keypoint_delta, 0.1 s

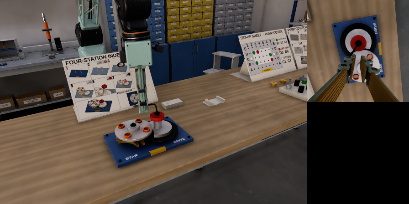R -58 348 709, 1 100 -1, 12 -1 -99, 16. Camera 494, -3 43 90, 100 6 0

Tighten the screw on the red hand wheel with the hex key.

R512499538496500503503500496
